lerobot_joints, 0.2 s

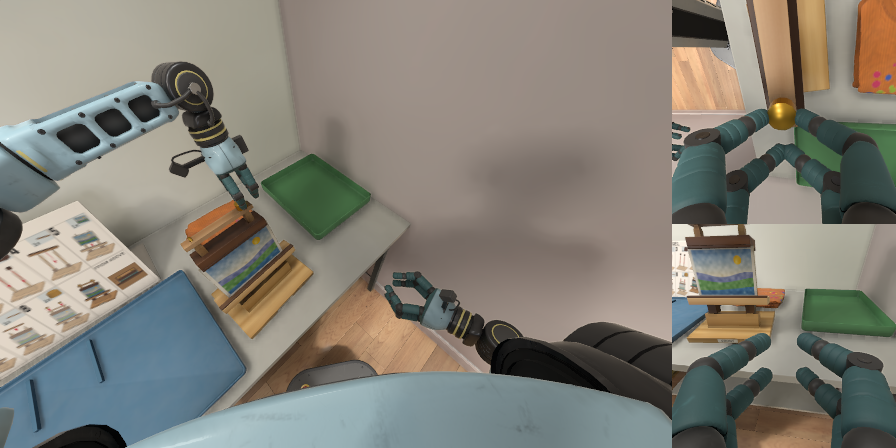R joints -53 -3 21 128 98 -61 -8, 297 -185 166, 71 67 -21, 68 -73 0, 22, tips 19 -19 131, 19 19 131, -19 19 131, -19 -19 131. L joints 97 34 -92 81 -72 93 77, 505 129 323, -17 -14 -98, 85 48 -22, 19, tips 19 16 130, 19 -20 131, -19 -3 130, -19 6 130. Torso joints 785. Base. Camera 125 -12 696, 58 -10 -81, -17 -99 0
{"right_j1.pos": -53.3, "right_j2.pos": -3.4, "right_j3.pos": 21.1, "right_j4.pos": 128.5, "right_j5.pos": 98.3, "right_j6.pos": -60.6, "right_j7.pos": -7.9, "right_grip.pos": 20, "right_thumb_x.pos": 18.6, "right_thumb_y.pos": -18.9, "right_thumb_z.pos": 130.6, "right_index_x.pos": 18.6, "right_index_y.pos": 19.2, "right_index_z.pos": 130.9, "right_middle_x.pos": -18.6, "right_middle_y.pos": 19.3, "right_middle_z.pos": 131.1, "right_ring_x.pos": -18.6, "right_ring_y.pos": -19.1, "right_ring_z.pos": 130.8, "left_j1.pos": 96.8, "left_j2.pos": 33.6, "left_j3.pos": -91.8, "left_j4.pos": 80.7, "left_j5.pos": -72.1, "left_j6.pos": 93.2, "left_j7.pos": 77.4, "left_grip.pos": 17, "left_thumb_x.pos": 19.2, "left_thumb_y.pos": 15.5, "left_thumb_z.pos": 129.8, "left_index_x.pos": 18.6, "left_index_y.pos": -19.5, "left_index_z.pos": 130.6, "left_middle_x.pos": -18.6, "left_middle_y.pos": -3.3, "left_middle_z.pos": 130.4, "left_ring_x.pos": -18.6, "left_ring_y.pos": 5.9, "left_ring_z.pos": 130.3, "t1.pos": 784.9, "forward.pos": 0.0, "left.pos": 0.0, "turn_left.pos": 0.0}

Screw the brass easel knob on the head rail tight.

{"right_j1.pos": -53.4, "right_j2.pos": -3.4, "right_j3.pos": 21.2, "right_j4.pos": 128.7, "right_j5.pos": 98.3, "right_j6.pos": -60.6, "right_j7.pos": -7.9, "right_grip.pos": 20, "right_thumb_x.pos": 18.6, "right_thumb_y.pos": -19.0, "right_thumb_z.pos": 130.6, "right_index_x.pos": 18.6, "right_index_y.pos": 19.1, "right_index_z.pos": 131.6, "right_middle_x.pos": -18.6, "right_middle_y.pos": 19.4, "right_middle_z.pos": 131.3, "right_ring_x.pos": -18.6, "right_ring_y.pos": -18.6, "right_ring_z.pos": 130.9, "left_j1.pos": 96.2, "left_j2.pos": 35.2, "left_j3.pos": -90.2, "left_j4.pos": 84.6, "left_j5.pos": -72.5, "left_j6.pos": 93.5, "left_j7.pos": 45.1, "left_grip.pos": 4, "left_thumb_x.pos": 19.0, "left_thumb_y.pos": -12.5, "left_thumb_z.pos": 113.8, "left_index_x.pos": 18.6, "left_index_y.pos": 23.6, "left_index_z.pos": 100.8, "left_middle_x.pos": -18.6, "left_middle_y.pos": 36.2, "left_middle_z.pos": 94.2, "left_ring_x.pos": -18.6, "left_ring_y.pos": -33.0, "left_ring_z.pos": 96.1, "t1.pos": 784.1, "forward.pos": 0.0, "left.pos": -0.1, "turn_left.pos": 0.0}
